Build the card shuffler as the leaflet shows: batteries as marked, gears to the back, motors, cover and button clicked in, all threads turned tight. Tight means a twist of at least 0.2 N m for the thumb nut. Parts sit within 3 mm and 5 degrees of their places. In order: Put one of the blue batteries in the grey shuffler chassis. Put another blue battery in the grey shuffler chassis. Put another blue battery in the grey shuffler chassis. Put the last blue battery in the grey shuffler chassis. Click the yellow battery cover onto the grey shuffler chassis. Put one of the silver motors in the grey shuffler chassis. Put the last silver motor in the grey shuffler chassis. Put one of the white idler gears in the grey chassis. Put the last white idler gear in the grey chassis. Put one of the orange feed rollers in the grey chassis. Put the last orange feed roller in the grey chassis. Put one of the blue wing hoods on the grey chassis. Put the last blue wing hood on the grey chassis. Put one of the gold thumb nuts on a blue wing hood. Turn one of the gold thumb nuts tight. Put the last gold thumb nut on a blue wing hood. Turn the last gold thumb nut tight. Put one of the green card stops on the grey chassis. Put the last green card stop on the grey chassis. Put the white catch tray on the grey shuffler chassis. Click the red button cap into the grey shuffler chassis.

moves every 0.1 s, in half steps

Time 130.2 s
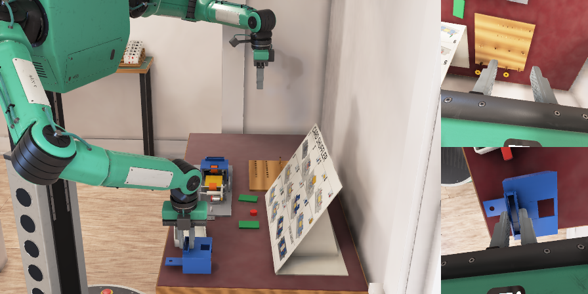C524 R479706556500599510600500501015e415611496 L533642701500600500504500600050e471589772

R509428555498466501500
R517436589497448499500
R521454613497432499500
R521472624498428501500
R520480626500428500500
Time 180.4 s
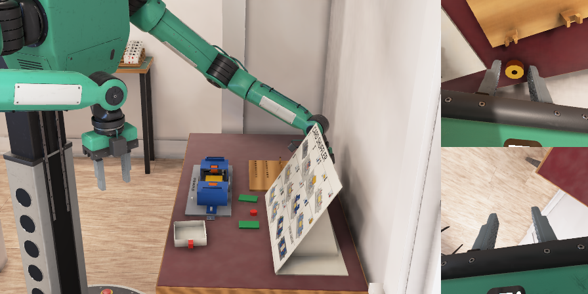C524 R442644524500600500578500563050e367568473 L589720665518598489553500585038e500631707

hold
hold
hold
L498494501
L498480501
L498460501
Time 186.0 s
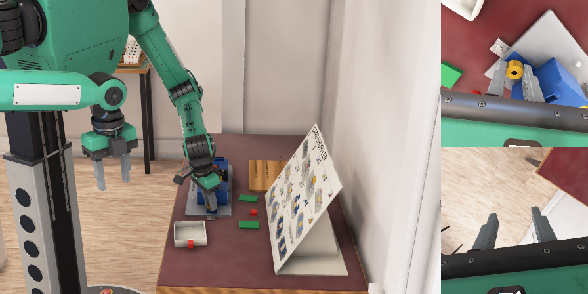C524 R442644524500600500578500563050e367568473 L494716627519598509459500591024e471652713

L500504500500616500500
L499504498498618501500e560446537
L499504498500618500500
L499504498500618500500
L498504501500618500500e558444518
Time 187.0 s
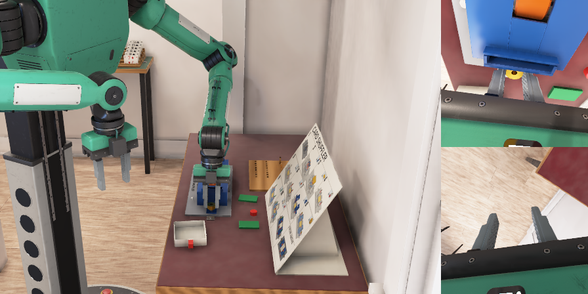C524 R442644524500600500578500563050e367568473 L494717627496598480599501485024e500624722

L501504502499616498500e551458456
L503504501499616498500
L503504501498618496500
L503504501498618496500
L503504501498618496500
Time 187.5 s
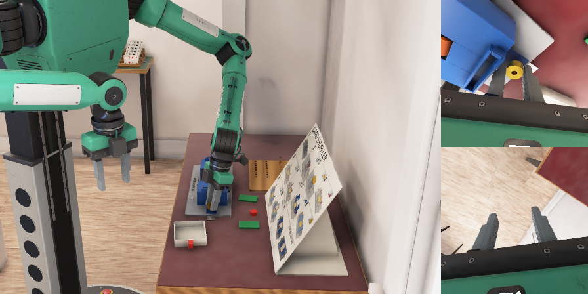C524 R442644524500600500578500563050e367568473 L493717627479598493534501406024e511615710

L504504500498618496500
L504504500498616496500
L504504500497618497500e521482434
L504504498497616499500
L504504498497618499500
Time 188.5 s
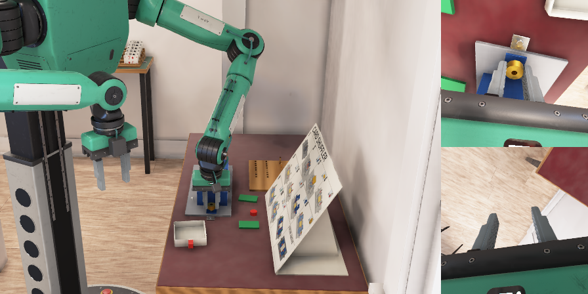C524 R442644524500600500578500563050e367568473 L494717628500598522400500501024e520605683

hold
hold
L503502497497502499510
L503502497497502499507
hold
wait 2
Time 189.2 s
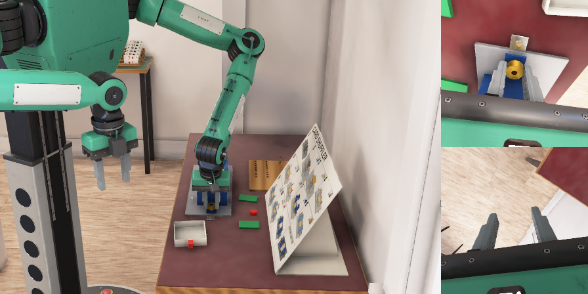C524 R442644524500600500578500563050e367568473 L494717627501598522400500503031e520605682

L501502497
L496500502493474499500
L495498504481430497500
L495498509475398493500
L497498508473388488500
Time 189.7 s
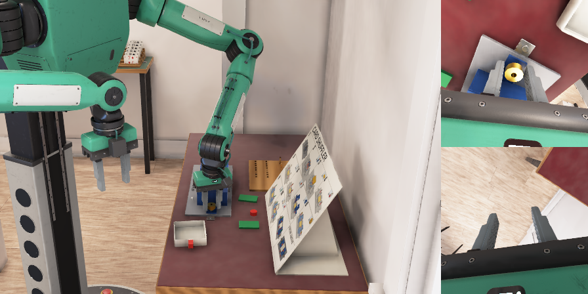C524 R442644523500600500578500563050e367568473 L494717627496599510408501460031e518608693

L498498505481388486500
L499498503491386493500
L498500501497386499500e476532530
L498500501500386500500
L498500501500386500500
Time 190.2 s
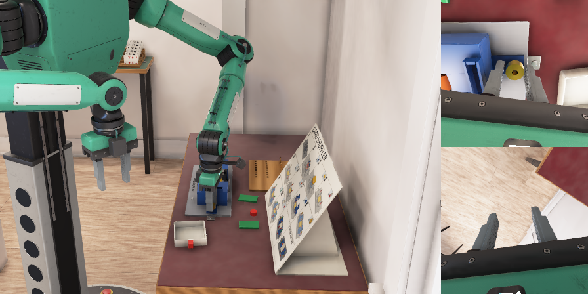C524 R442644523500600500578500563050e367568473 L494717627500600500489500401031e511617707

L498498501500386500500
L499498503500388500500
L499500503500388500500
L498500501500388500500e471530515
L498500501500386500500
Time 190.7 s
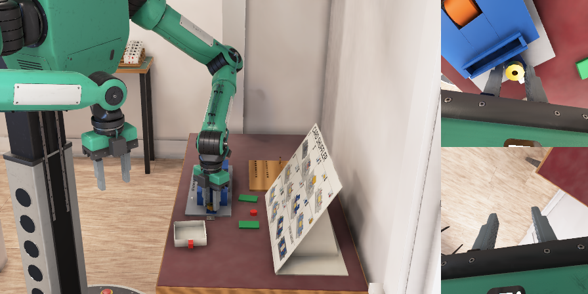C524 R442644524500600500578500563050e367568473 L494717627500600500581500441031e502626712

L498500501498386501500
L499500503498386501500
L499498503500386500500e466530508
L498500501500386500500
L498500501500386500500
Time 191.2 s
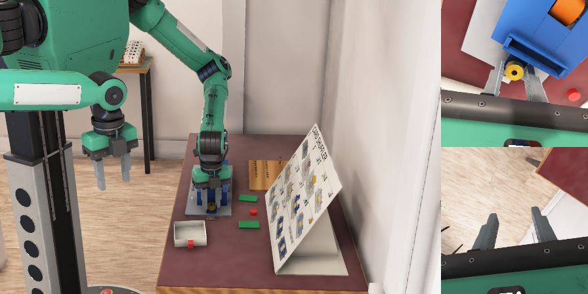C524 R442644524500600500578500563050e367568473 L494717627500600500591500541031e493635716

L498500501500388500500
L498498501500398500500
L499500503500414500500e470522502
L499500503500442500482
L501500502500474500500
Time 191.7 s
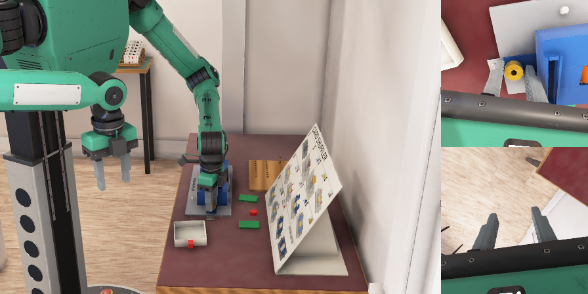C524 R442644524500600500578500563050e367568473 L494717627500600500531500595029e483642717

hold
hold
L501498502499516498500
L501498502499542498500
L501498502500572500500
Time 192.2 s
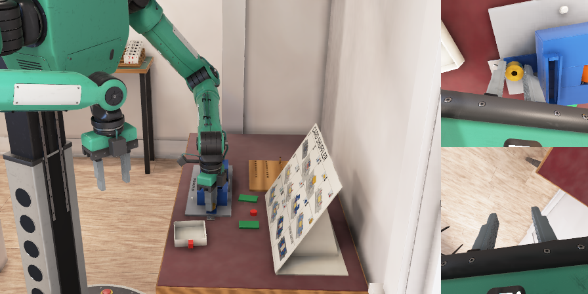C524 R442644524500600500578500563050e367568473 L494717627500600500541500591025e485641717

L501498502500596500500
L501498502499610498500
L500498500499614498500
L498498501500614500500e546464486
L498498501499614498500
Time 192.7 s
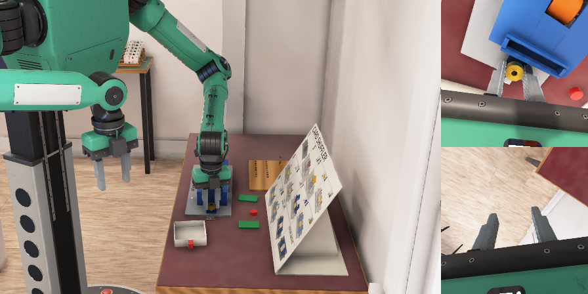C524 R442644524500600500578500563050e367568473 L494717627500600500598500517025e495633715

L498498501499614498500
L498498501499614498500
L498498501499614498500
L498498501499614498500
L496498502499614498500e535464476
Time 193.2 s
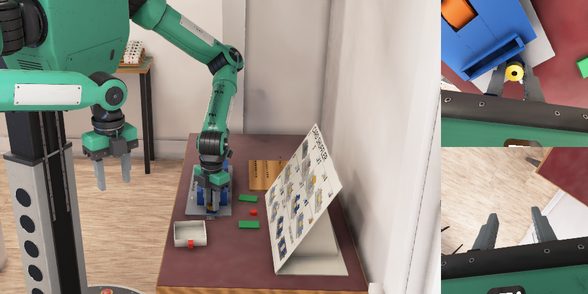C524 R442644524500600500578500563050e367568473 L494717627500600500564500423025e504624711

L496498502499614498500
L496498502499614498500
L496496502500612500500
L497496503500614500500
L497496503500614500500
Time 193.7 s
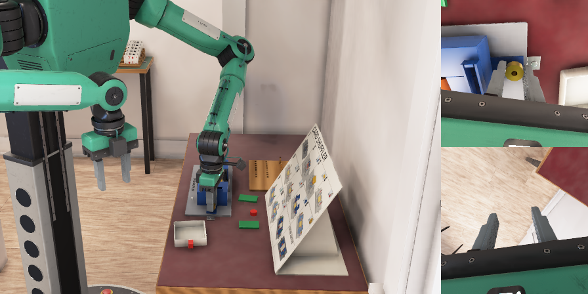C524 R442644524500600500578500563050e367568473 L494717627500600500465500406025e512615705

L497496503500614500500
L499496503499614498500
L499496503499612498500e526458460
L499496503500614500500
L500496504502588499500
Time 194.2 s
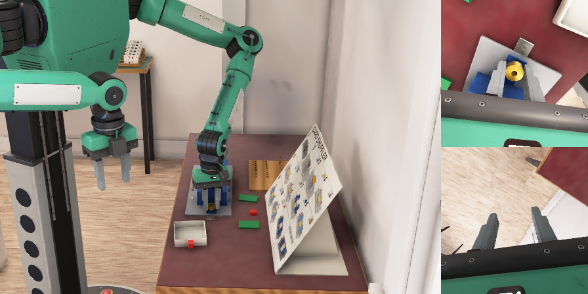C524 R442644524500600500578500563050e367568473 L494718627500600500401499484025e519605695

L502496504499542498500
hold
hold
L502496504502500499510
L502496504502500499506
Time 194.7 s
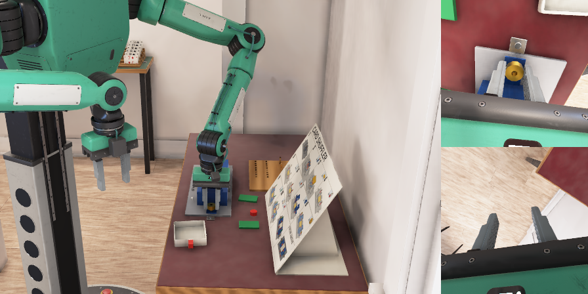C524 R442644524500600500578500563050e367568473 L494718627499600500400499503027e520603693

hold
hold
L498498501499492498500
L498500501500452500500
L498500501500410500500
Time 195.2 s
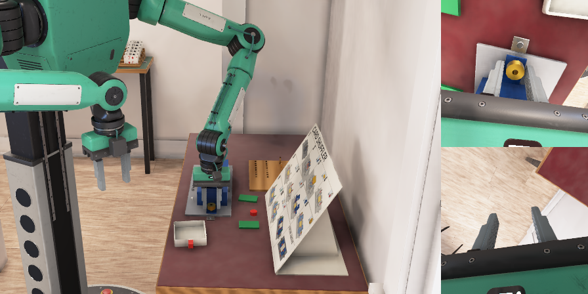C524 R442644524500600500578500563050e367568473 L494717627500600500401500489031e519604695

L497500503498390501500
L498498505498388501500
L499498503500386500500
L498500501500386500500
L498500501500386500500e475534524
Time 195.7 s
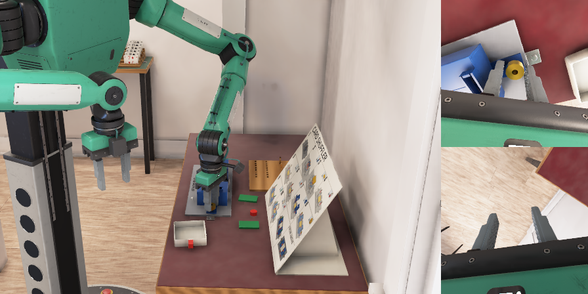C524 R442644524500600500578500563050e367568473 L494717627500600500459500409031e513615705

L499500503500386500500
L498498501500386500500
L496500502500388500500
L498500501500388500500
L499500503500388500500e472530516
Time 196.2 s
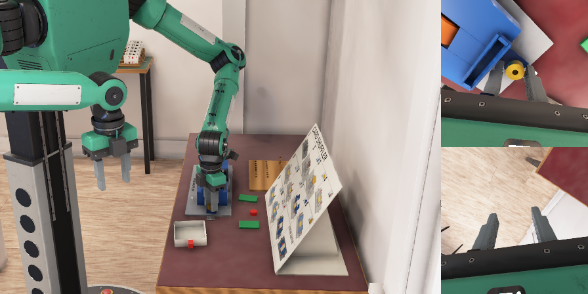C524 R442644524500600500578500563050e367568473 L494717627500600500558500419031e505624711

L499498503500386500500
L498498501500388500500
L498500501500386500500
L498500501500388500500e465530511
L499500503500388500500
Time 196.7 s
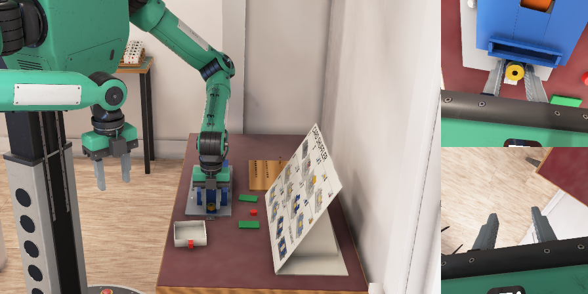C524 R442644524500600500578500563050e367568473 L494717627500600500599500510031e496633715

L501498502500386500500
L498500501499386498500
L498500501499390498500e460532504
L499500503500406500500
L501498502500426500482
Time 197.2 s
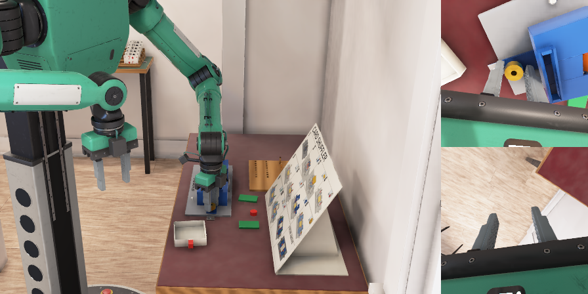C524 R442644524500600500578500563050e367568473 L494717627500600500545500589031e485641717

L498498501500460500500
L498498501500486500500
hold
L499500503500506500500
L499500503499528498500
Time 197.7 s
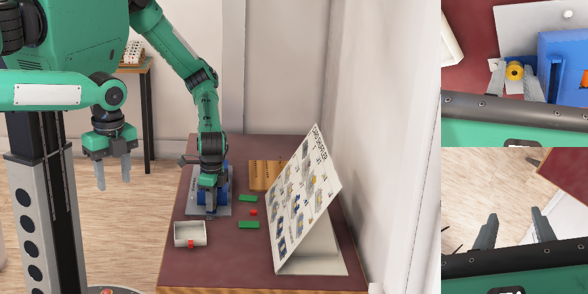C524 R442644524500600500578500563050e367568473 L494717627500600500530500596025e483643717

L499500503499556498500
L499498503500584500500
L499498503500604500500e547466493
L499498503500614500500
L499498503500614500500
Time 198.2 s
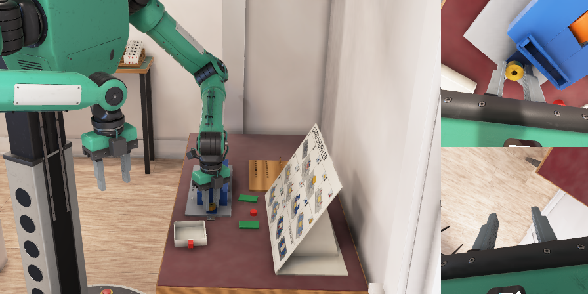C524 R442644524500600500578500563050e367568473 L494717627500600500588500547025e492636716

L498498501500612500500
L498498501500612500500
L498498501500614500500e540464482
L498498501499614498500
L498498501499614498500
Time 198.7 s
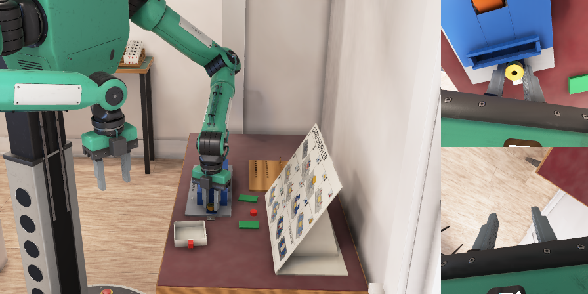C524 R442644524500600500578500563050e367568473 L494717627500600500585500447025e502627713

L496498502499614498500
L497498503499614498500
L499498503499612498500
L499498503499614498500e534462472
L499498503499612498500
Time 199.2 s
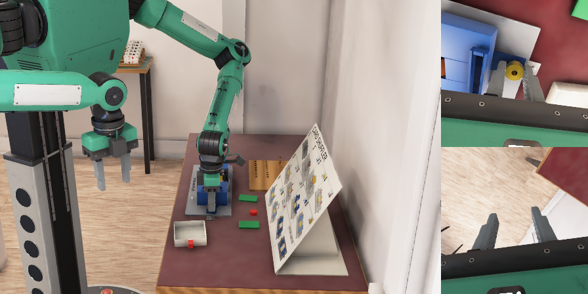C524 R442644524500600500578500563050e367568473 L494718627500600500496500400025e510618707

L499498503499612498500
L499498503499612498500
L499498503499616498500
L499498503500614500500
L501498502500614500500
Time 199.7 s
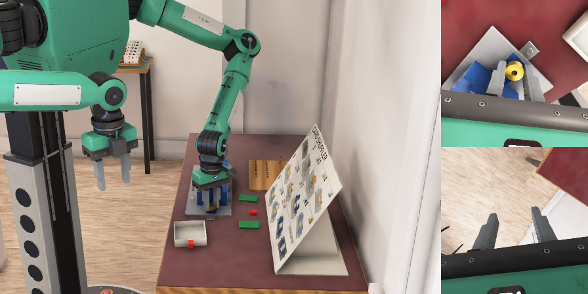C524 R442644524500600500578500563050e367568473 L494718627500600500412500453025e517608699

L501496502499606498500
L501496502499566498500
hold
hold
hold
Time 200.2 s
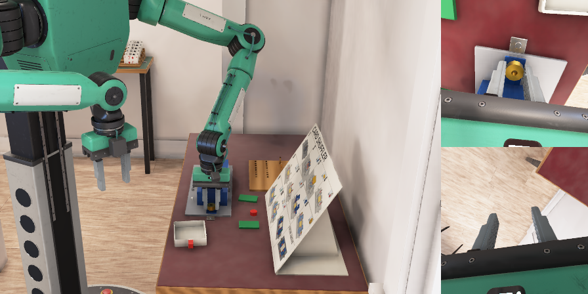C524 R442644523500600500578500563050e367568473 L494718627499600500400499503025e520603694

L501496502502500499510
L501496502502500499506
hold
hold
L498500501499474498500
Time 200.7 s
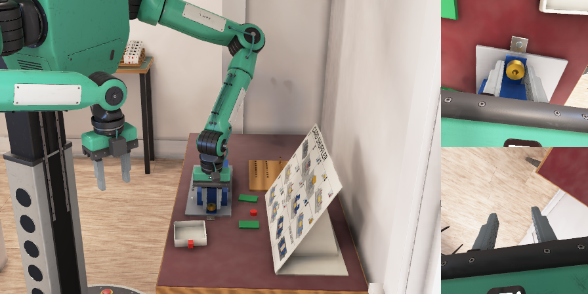C524 R442644524500600500578500563050e367568473 L494717627500600500400500501031e520603693

L498500501500430500500
L497500503498398501500
L498498505498386501500
L499498503500388500500e478534529
L498500501500388500500
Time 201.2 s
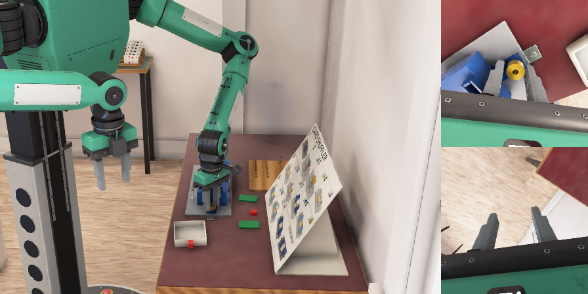C524 R442644524500600500578500563050e367568473 L494717627500600500440500420031e515612702

L498500501500388500500
L499500503500384500500
L499498503500386500500
L496500502500386500500e473532518
L498500501500386500500
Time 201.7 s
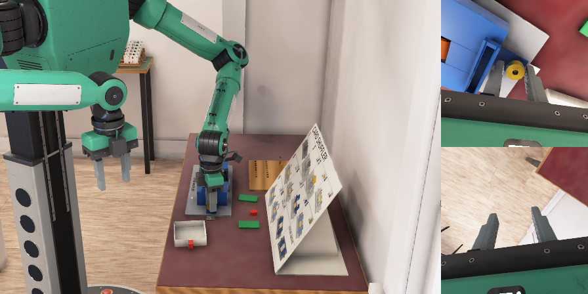C524 R442644524500600500578500563050e367568473 L494717627500600500540500408031e507621709

L498500501500386500500
L498500501500386500500
L498498501500388500500
L499498503500388500500e469528514
L499500503500388500500
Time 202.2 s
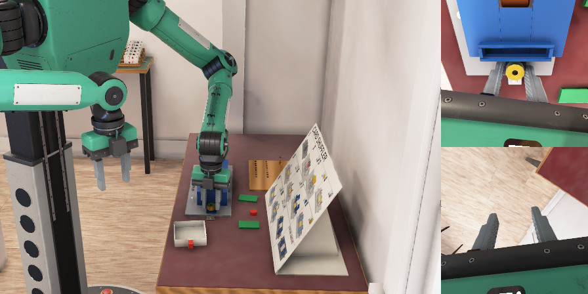C524 R442644524500600500578500563050e367568473 L494717627500600500599500489031e499630714

L500500500500388500500
L498500501499386498500
L499498503500386500500e462532508
L499500503500386500500
L500500500500398500500
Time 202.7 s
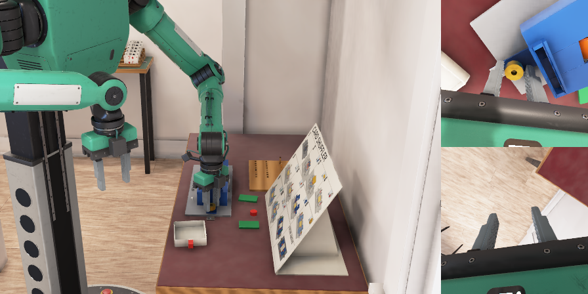C524 R442644524500600500578500563050e367568473 L494717627500600500559500581031e488639717

L499500503500414500500
L499498503499444498482
L498498501499474498500
hold
hold
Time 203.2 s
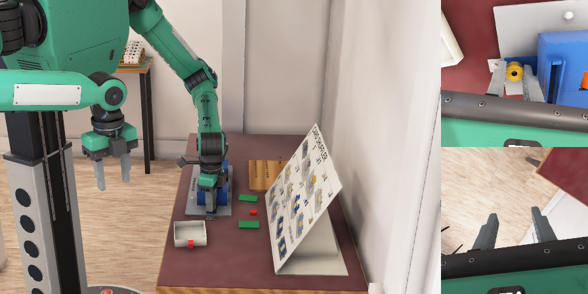C524 R442644524500600500578500563050e367568473 L494717627500600500528500596024e482643717

L501498502500516500500e514490498
L501498502500544500500
L501498502500572500500
L501498502500596500500
L501498502499610498500
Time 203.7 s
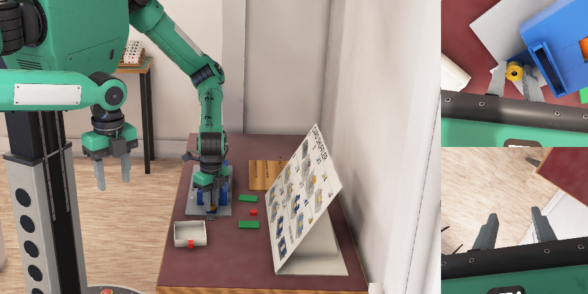C524 R442644524500600500578500563050e367568473 L494718627500600500576500565024e488639717

L500498500499616498500
L500498500499616498500e546462486
L498498501499614498500
L498498501499614498500
L498498501499614498500
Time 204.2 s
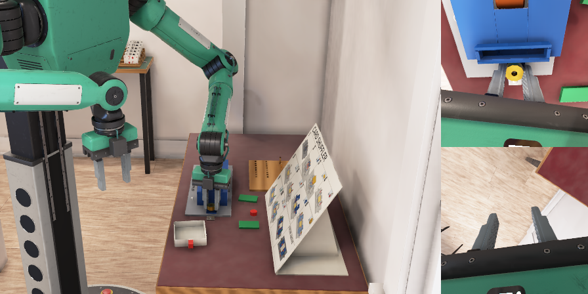C524 R442644524500600500578500563050e367568473 L494718627500600500594500465024e499629714

L498498501499614498500
L498498501499614498500
L496498502499612498500
L496498502499612498500e535464476
L496498502499614498500
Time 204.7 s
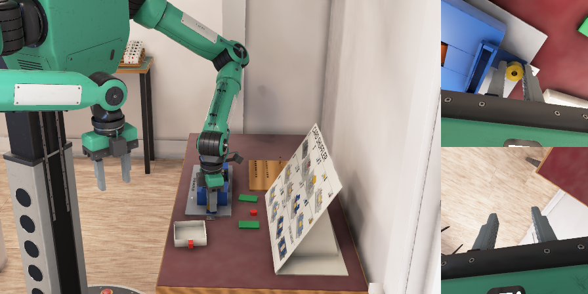C524 R442644524500600500578500563050e367568473 L494718627500600500517500402024e508621709

L496496502499614498500
L496496502499614498500
L497496503500614500500
L497496503500614500500
L499496503500612500500
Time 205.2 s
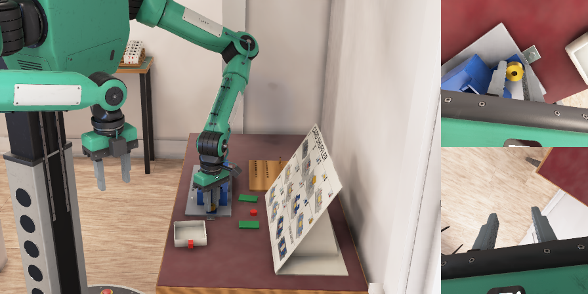C524 R442644523500600500578500563050e367568473 L494718627500600500423500436024e515612701

L499496503499614498500
L499496503499614498500
L500496504499588498500
L502496504499542498500
hold
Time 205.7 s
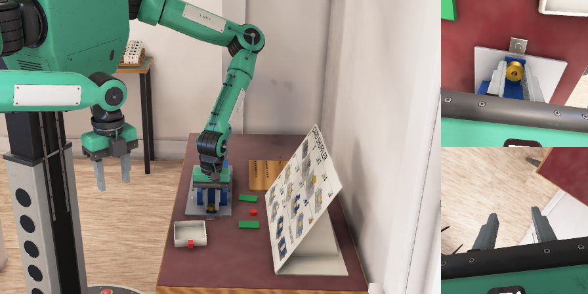C524 R442644523500600500578500563050e367568473 L494718627499600500400499503024e520604694

hold
L502496504502500499510
L502496504502500499507
L501498502499492498500
L498498501499452498500
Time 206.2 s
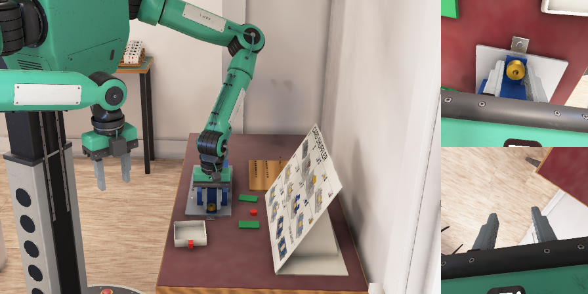C524 R442644524500600500578500563050e367568473 L494718628500600500400500497031e520604694

L496498502500410500500e483528527
L497500503498390501500
L499500503498388501500
L499500503500386500500
L499500503500388500500
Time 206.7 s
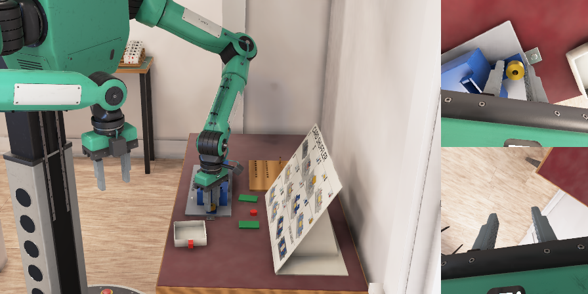C524 R442644524500600500578500563050e367568473 L494718628500600500449500414031e514613703

L498500501500388500500e475534524
L498498501500386500500
L498498501500386500500
L496500502500388500500
L498500501500386500500
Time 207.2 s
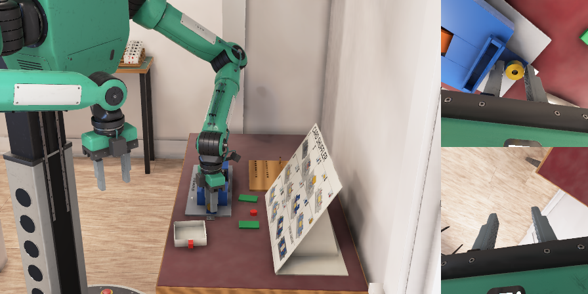C524 R442644524500600500578500563050e367568473 L494718627500600500550500413031e506622710

L498500501500386500500e472530516
L499500503500388500500
L499498503500386500500
L499498503500388500500
L498500501498386501500
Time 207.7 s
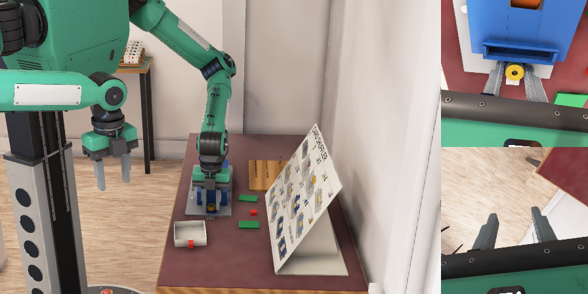C524 R442644524500600500578500563050e367568473 L494718627500600500600500500031e498631714

L498500501500388500500e465530509
L498500501500388500500
L500498500500386500500
L499500503500388500500
L499500503499406498500e469526503
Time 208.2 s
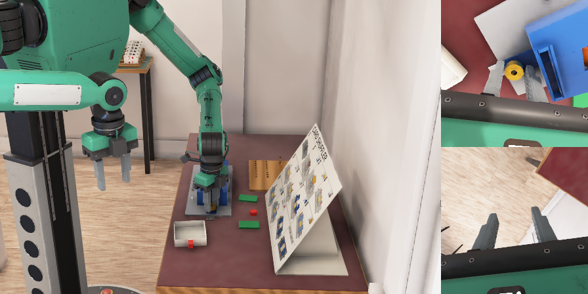C524 R442644524500600500578500563050e367568473 L494718627500600500552500586031e486640717

L499500503500428500482
L501498502500458500500
hold
hold
L499498503500506500500
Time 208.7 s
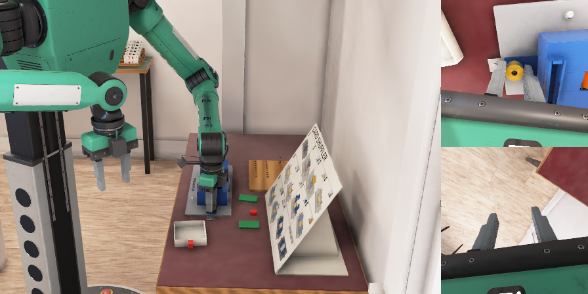C524 R442644523500600500578500563050e367568473 L494718627500600500528500596026e483643717

L499498503500530500500
L499498503499558498500
L499498503499584498500
L499498503500604500500
L499498503500614500500
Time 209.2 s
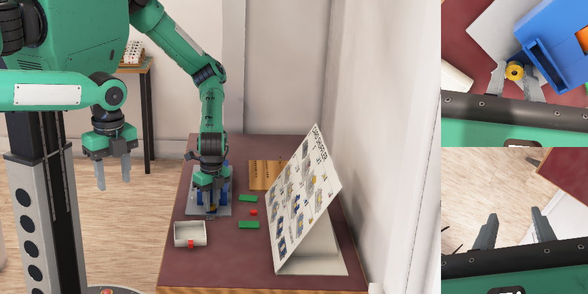C524 R442644524500600500578500563050e367568473 L494718627500600500583500556026e489638717

L499498503499614498500e546462486
L499498503499614498500
L498498501499614498500
L498498501501614497500
L498498501499612498500
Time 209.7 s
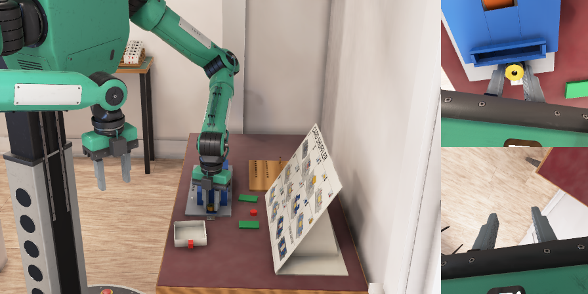C524 R442644524500600500578500563050e367568473 L494718627500600500590500456025e500629713

L498498501499612498500
L499498503499614498500
L499498503499614498500e535462476
L499498503499612498500
L499498503499612498500
